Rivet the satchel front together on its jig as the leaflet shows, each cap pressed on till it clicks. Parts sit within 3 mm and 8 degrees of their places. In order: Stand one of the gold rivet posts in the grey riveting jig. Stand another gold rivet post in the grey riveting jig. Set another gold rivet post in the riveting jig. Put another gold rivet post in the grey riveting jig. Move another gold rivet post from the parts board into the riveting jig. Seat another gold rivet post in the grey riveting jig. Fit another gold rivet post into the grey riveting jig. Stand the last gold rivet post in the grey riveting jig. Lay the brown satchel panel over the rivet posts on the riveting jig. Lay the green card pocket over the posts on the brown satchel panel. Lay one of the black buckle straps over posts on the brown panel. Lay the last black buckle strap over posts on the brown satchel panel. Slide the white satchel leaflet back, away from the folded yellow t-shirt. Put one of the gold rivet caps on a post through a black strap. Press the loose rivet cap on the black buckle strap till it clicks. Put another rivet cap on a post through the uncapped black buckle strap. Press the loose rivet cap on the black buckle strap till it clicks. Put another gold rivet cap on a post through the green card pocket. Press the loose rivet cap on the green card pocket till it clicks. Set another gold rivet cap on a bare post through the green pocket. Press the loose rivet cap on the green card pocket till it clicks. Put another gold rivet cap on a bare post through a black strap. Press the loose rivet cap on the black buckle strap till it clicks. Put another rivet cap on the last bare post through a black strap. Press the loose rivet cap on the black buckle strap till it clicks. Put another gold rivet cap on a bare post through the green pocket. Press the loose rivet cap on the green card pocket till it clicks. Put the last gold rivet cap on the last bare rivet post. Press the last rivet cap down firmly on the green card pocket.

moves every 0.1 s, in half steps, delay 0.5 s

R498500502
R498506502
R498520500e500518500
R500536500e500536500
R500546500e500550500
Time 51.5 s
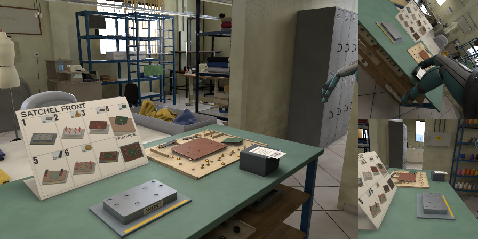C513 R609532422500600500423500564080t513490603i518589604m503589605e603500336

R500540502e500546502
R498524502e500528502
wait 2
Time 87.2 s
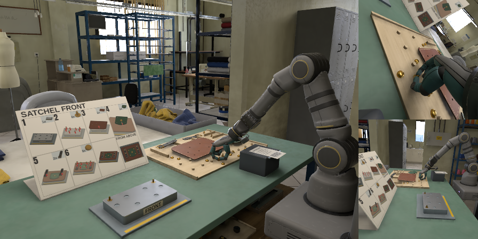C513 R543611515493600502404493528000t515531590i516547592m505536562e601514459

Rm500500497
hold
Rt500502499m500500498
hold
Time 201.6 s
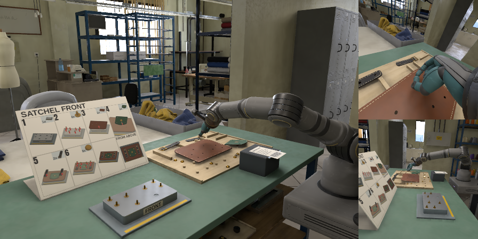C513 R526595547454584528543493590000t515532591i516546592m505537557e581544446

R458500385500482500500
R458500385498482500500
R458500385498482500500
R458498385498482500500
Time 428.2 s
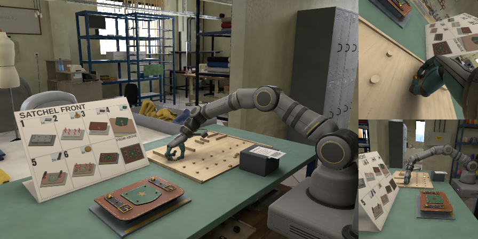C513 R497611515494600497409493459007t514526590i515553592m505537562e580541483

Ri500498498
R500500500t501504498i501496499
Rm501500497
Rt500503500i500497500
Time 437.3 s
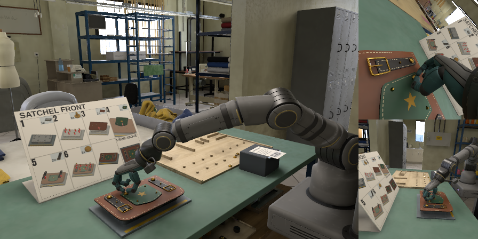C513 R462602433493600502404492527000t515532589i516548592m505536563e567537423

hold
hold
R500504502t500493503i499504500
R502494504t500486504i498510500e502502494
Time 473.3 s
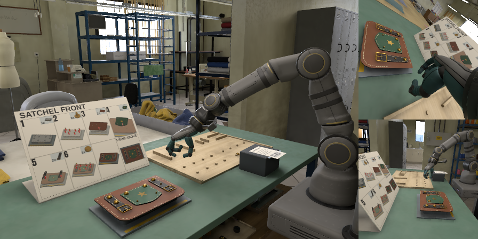C513 R504589469492599489400493506011t514522590i514556591m506537562e601510453

R595500593504510498500
R595500591504510500500
R597500591504508500500
R597500591504508500500
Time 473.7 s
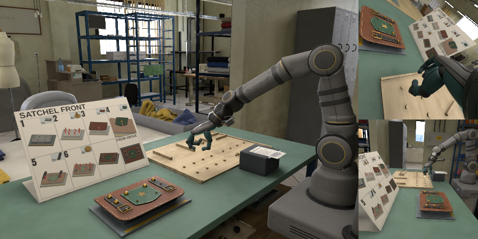C513 R521589485492599492401493511011t514522590i514556591m506537562e609507451

R595500591504508498500
R595500591504508498500
R595500591504508498500
R597500591506508498500
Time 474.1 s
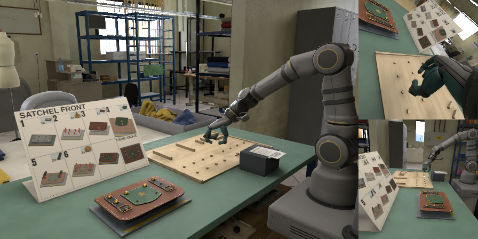C513 R539589502492600495402493516011t514522590i514556591m506537562e613507451

R595502591506510498500
R590512588504508500500
R582528580504508500500
R565552562
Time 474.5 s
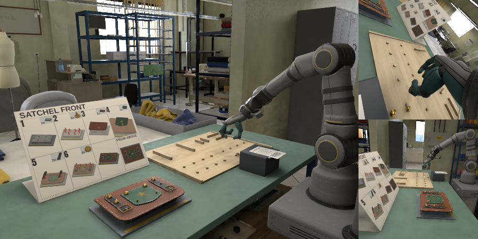C513 R556588518492600498402493521011t514522590i514556591m506537562e615507454

R545570543
R526568524
R515552515
R507528508
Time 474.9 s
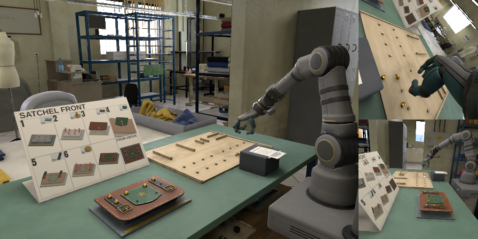C513 R573589534493600501404493525011t514522590i514556591m506537562e615509462

hold
hold
hold
hold
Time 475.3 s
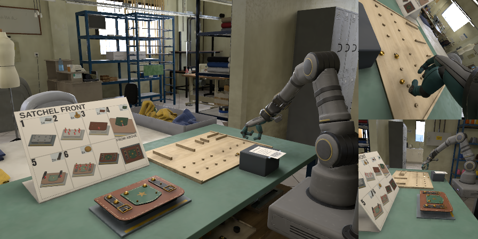C513 R582600543493600502404493527011t514522590i514556591m506537562e615514472

hold
hold
hold
hold
R498500500
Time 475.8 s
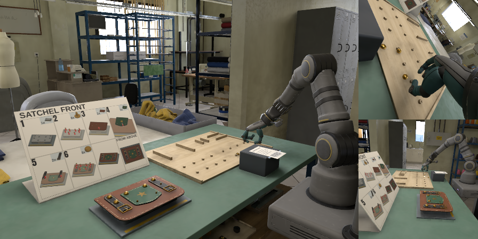C513 R583603544493600502404493527011t514522590i514556591m506537562e615515474

hold
hold
R493512492
R489524487
R487536483
R489540485
R493532490
R498522496
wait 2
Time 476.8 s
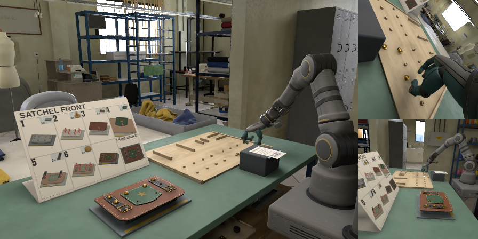C513 R582605543493600502404493527011t514522590i514556591m506537562e615515474

hold
Rt500503500i500498500
Rt500505500i500495500
R500500502
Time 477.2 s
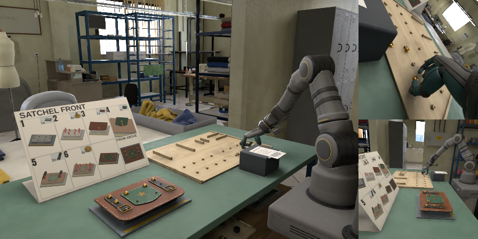C513 R581611541493600502404493527011t514522590i514556591m506537562e614516476

Ri500495500
Ri500495500
Rt500501500i500495500
Rt500498500i500499500
Rt501501499i501498498m500500499
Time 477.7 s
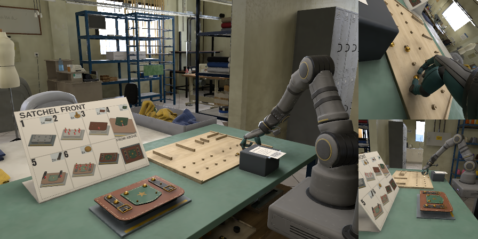C513 R581611541493600502404493527007t514525590i515553591m506537562e614516476

Rt501502498m500500497
Rt501504498i501496498
Rt500504499m500500497
Rm500500497
hold
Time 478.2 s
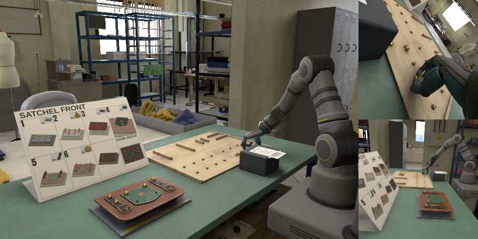C513 R581611541493600502404493527004t514526591i515549592m506537562e614516476

Rm500500497
R500498500
R500484500
R498466500
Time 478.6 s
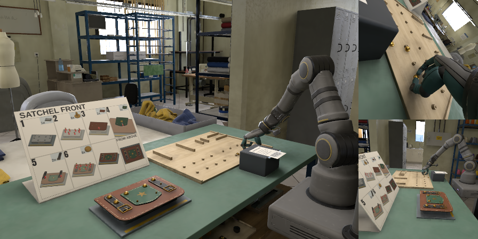C513 R581611541493600502404493527003t515527590i516549591m506537559e614516476

R492434495
R483410485
R470400470500498500500
R457408457498494500500
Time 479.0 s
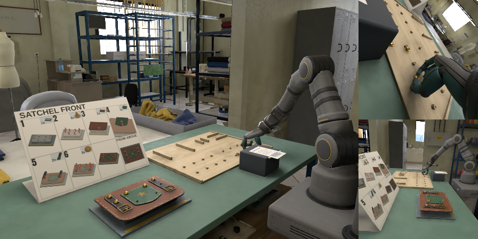C513 R581611541493600502404493527003t515527590i516549591m506537555e614516476

R437438438498488500500
R422468423498484500500
R410490412500480500500
R407498410500478500500
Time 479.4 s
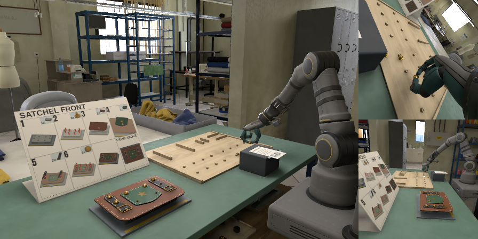C513 R579599540493600502404493527003t515527590i516549591m506537555e615513470

R407500410500478500500
R407500410498478500500
R407500410498478500500
R407498410500478500500
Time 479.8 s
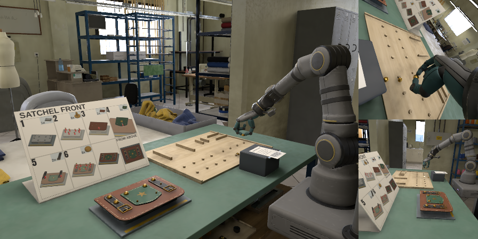C513 R568589528493600502402493520003t515527590i516549591m506537555e615508459

R409498410500478502500
R409498410500478502500
R409500410498478502500
R407500410500480500500
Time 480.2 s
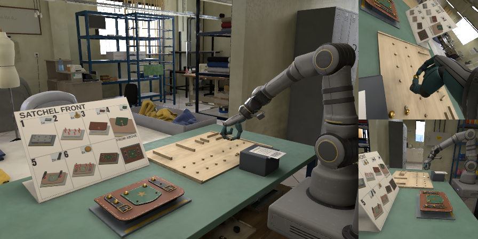C513 R549589510493600500400493505003t515527590i516549591m506537555e614507452

R407500410500480500500
R409500410500480500500
R409500410498478502500
R409498410500478502500
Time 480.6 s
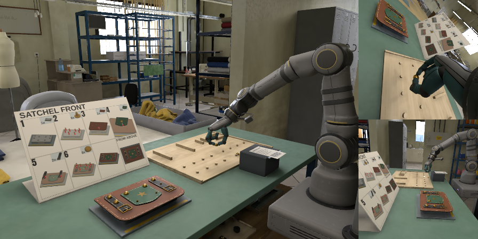C513 R534589495493600500400493493003t515527590i516549591m506537555e612507451

R407498410500478502500
R407498410500480502500
R410502412498480502500
R414508414498480500500
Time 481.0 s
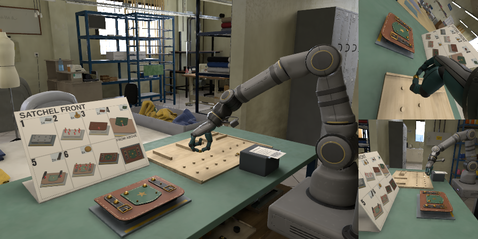C513 R518589479494600499402494481003t515527590i516549591m506537555e607508453

R427530427500484500500
R444552444
R464556467500496502500
R479544481
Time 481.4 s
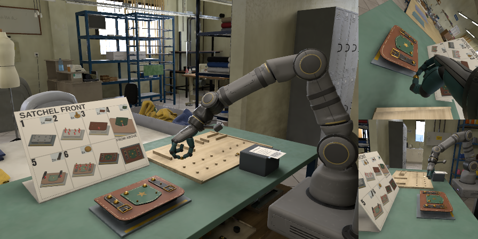C513 R501589463494600498406493468003t515527590i516549591m506537555e598511455

R491524493
hold
R502502502
hold
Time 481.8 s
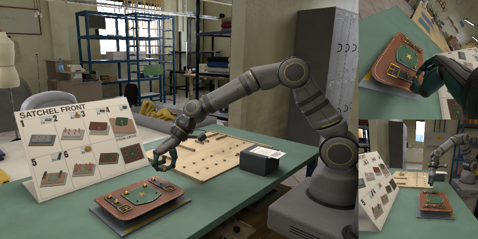C513 R489595450494600498409494460003t515527590i516549591m506537555e586517456

hold
hold
hold
hold
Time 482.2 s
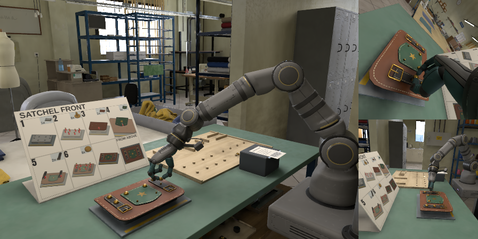C513 R487599448494600497409493459003t515527590i516549591m506537555e582520457

hold
R502498504
hold
hold
Rt501504498i500497499m500501499
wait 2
R500506498
R500512496e494504494
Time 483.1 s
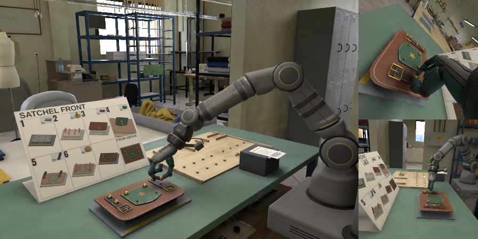C513 R487599448494600497409493459003t515527590i516549591m506537555e583520457

R500512496
R500506500
R500502502
hold
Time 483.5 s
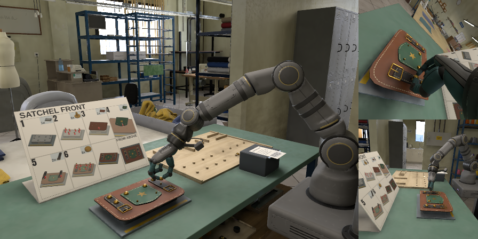C513 R487599448494600497409493459004t515527590i515549592m506538554e583520457

hold
hold
hold
R500500502
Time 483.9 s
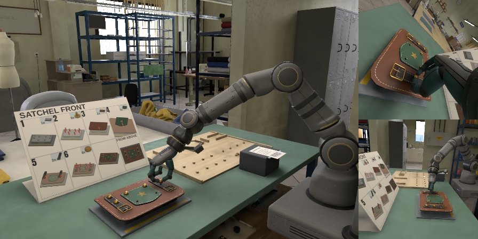C513 R487601448494600497409493459004t515527590i515549592m506538554e582521456

R500502502
hold
R502504502
R502504502
R502504502
R502504500
Ri501495498
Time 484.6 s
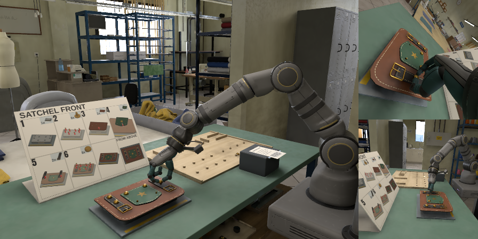C513 R486602448494600497409493459004t515527590i515549592m506538554e581521457

hold
R500504502
hold
hold
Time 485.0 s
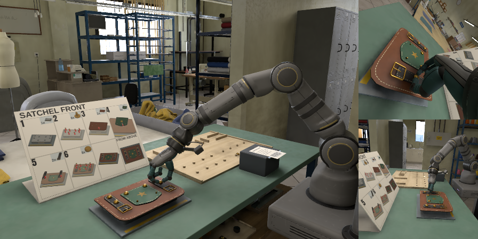C513 R486602448493600497409493459004t515527590i515549592m506538554e581521457

hold
R502498502
R502492502
R502490502
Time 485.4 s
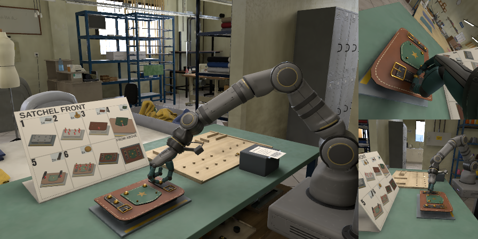C513 R486602448493600497409493459004t515527590i515549592m506538554e581521457

R502490502
hold
R502500502
hold
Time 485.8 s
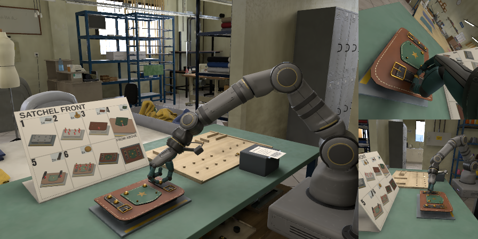C513 R486602448493600497409493459004t515527590i515549592m506538554e581521457

hold
R500498502
hold
hold
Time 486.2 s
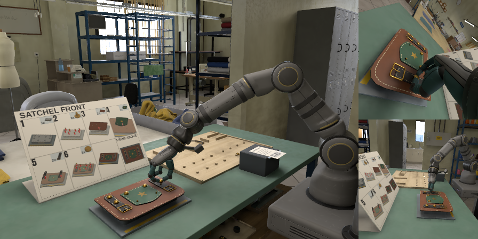C513 R487601448494600497409493459004t515527590i515548592m506538554e582521457

R502500502
hold
R500502502
R500502502
R500504502
R502504502
R502504502
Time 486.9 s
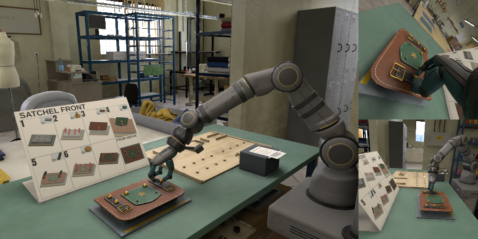C513 R487602448494600497409493459004t515526590i515548592m506538554e582521457

R502504502
hold
hold
hold
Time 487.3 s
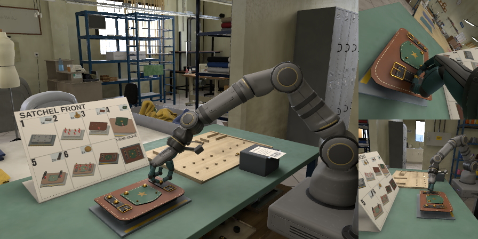C513 R487602448494600497409493459004t515526590i515549592m506538554e582521457

R500498500t500502500i500498499
R500496500t500499500i500499500
R500492502i500501500
R500488502t500498500i500502500
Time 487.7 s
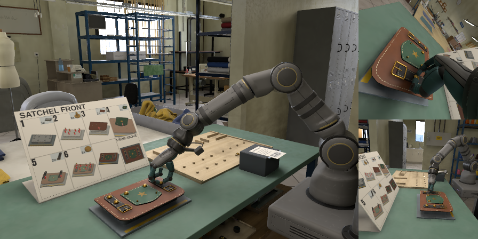C513 R487603448494600497409493459004t515526590i515549592m506538554e581521457

Rt500497500i500505500m500500501
Rt500499500m500499504
R502496502t500501500m500500505
Rm500500505
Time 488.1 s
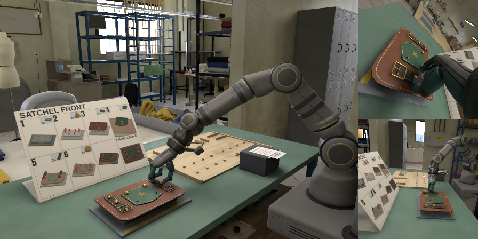C513 R487603448494600497409493459004t515526590i515548592m506538554e581521457

R502498502m500500504
Rt500503500i500497499m500499503
Rt499504500i500494499
Ri500495500
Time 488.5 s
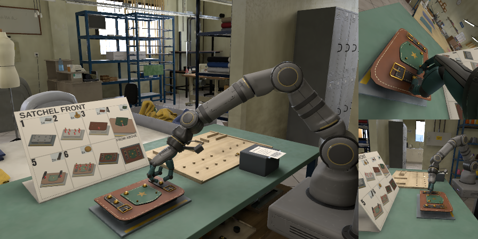C513 R487601448494600497409493459008t515524590i515553592m506537557e582521457

Rt500503500
hold
Rt500498500
Rt501502499i501496498m500500499
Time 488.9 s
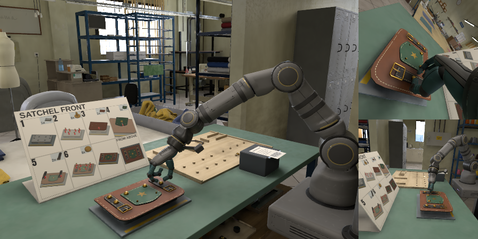C513 R487601448494600497409493459005t515526590i515552592m506536562e582521457

R500502502t500501500i500499500m499500500
R500504502t500502499i500498499
R500506502t500501501i500502501m500500501
R502506500
R502510500
R500512500
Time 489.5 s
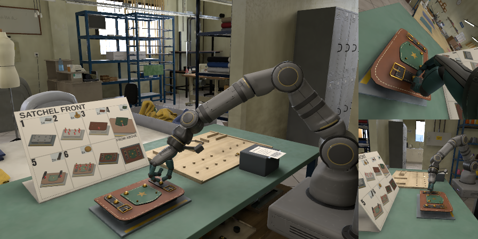C513 R487601448494600497409493459000t515530590i516546591m506536562e582521457

R500512502
Rt500499502
Ri499500500
hold
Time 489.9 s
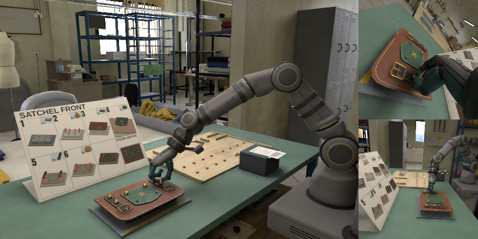C513 R487602448493600497409493459000t515532590i516548592m505536562e582521457

Rt500499501i500499500
Rt501502500i501496499m500500498
Rt501504498i501494497m500500497
Rm500500498
R502502502t500501500i500498499
R502490502t500493503i499507502m500500502
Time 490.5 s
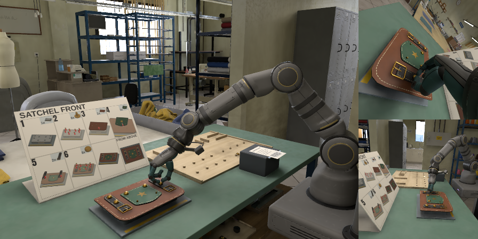C513 R487602448493600497409493459000t515532589i516548591m505536562e581521457

R501472510t499489504i498511502
R499456518t499489503i498511502
R498454522i499506501
R499466518t500497500
R499480510
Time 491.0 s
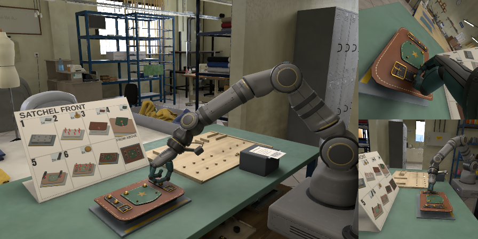C513 R487603448493600497409493459000t515534587i516544589m505536560e581521457

hold
hold
hold
R513482513
